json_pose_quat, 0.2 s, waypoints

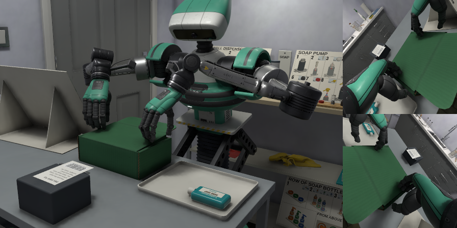R 532 -98 105, -9 -1 -100, 84 54 -8, 48, tips 15 15 125, 21 78 125, 5 77 125, -12 79 122, -28 81 109. L 519 115 106, -9 -1 -100, -88 46 8, 48, tips 15 -15 125, 21 -77 126, 4 -78 125, -12 -79 121, -27 -81 109. Base. Camera 1253 696 408, -78 -57 -25, -59 81 2
{"right": {"position": [0.532, -0.098, 0.105], "rotation": [0.039, -0.479, -0.876, 0.026], "gripper": 0.048, "thumb": [0.015, 0.015, 0.125], "index": [0.021, 0.078, 0.125], "middle": [0.005, 0.077, 0.125], "ring": [-0.012, 0.079, 0.122], "little": [-0.028, 0.081, 0.109]}, "left": {"position": [0.519, 0.115, 0.106], "rotation": [0.040, 0.520, -0.853, -0.021], "gripper": 0.048, "thumb": [0.015, -0.015, 0.125], "index": [0.021, -0.077, 0.126], "middle": [0.004, -0.078, 0.125], "ring": [-0.012, -0.079, 0.121], "little": [-0.027, -0.081, 0.109]}, "base": [0.000, 0.000, 0.000]}

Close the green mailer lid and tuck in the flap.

{"right": {"position": [0.532, -0.097, 0.106], "rotation": [0.040, -0.483, -0.874, 0.026], "gripper": 0.052, "thumb": [0.015, 0.012, 0.125], "index": [0.021, 0.082, 0.125], "middle": [0.005, 0.080, 0.125], "ring": [-0.012, 0.082, 0.122], "little": [-0.028, 0.085, 0.109]}, "left": {"position": [0.519, 0.115, 0.105], "rotation": [0.040, 0.516, -0.856, -0.021], "gripper": 0.049, "index": [0.021, -0.079, 0.126], "middle": [0.004, -0.079, 0.125], "ring": [-0.013, -0.079, 0.121], "little": [-0.027, -0.082, 0.109]}}
